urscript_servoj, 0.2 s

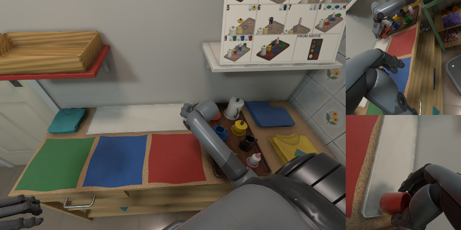R joints -7 20 -4 115 6 -63 -32, 525 -366 76, 23 -52 -83, 86 51 -9, 39, tips 16 18 124, 26 74 125, 6 72 125, -13 42 57. L joints -21 54 27 125 -82 95 117, 312 280 238, 0 0 -100, -17 99 0, 96, tips 17 13 122, 29 -106 123, 6 -107 125, -18 -107 121. Torso joints 667. Base. Head -28 48. Camera 120 -37 660, 59 -31 -74, -47 -88 0
servoj([-0.1239, 0.3435, -0.0652, 2.0064, 0.0964, -1.1014, -0.5657]) # right
rq_move(152) # right
set_thumb([0.016, 0.018, 0.124]) # right
set_index([0.026, 0.074, 0.125]) # right
set_middle([0.006, 0.072, 0.125]) # right
set_ring([-0.013, 0.042, 0.057]) # right
servoj([-0.3746, 0.9391, 0.4650, 2.1890, -1.4289, 1.6494, 2.0394]) # left
rq_move(0) # left
set_thumb([0.017, 0.013, 0.122]) # left
set_index([0.029, -0.106, 0.123]) # left
set_middle([0.006, -0.107, 0.125]) # left
set_ring([-0.018, -0.107, 0.121]) # left
set_torso([0.667])
set_base([0.000, 0.000, 0.0000])
set_head([-0.4899, 0.8385])

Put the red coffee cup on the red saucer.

servoj([-0.0916, 0.2707, -0.0706, 1.9689, -0.0765, -1.1445, -0.4318]) # right
rq_move(191) # right
set_thumb([0.018, 0.033, 0.121]) # right
set_index([0.025, 0.066, 0.124]) # right
set_middle([0.006, 0.064, 0.123]) # right
set_base([0.000, 0.000, -0.0004])
set_head([-0.4881, 0.8384])
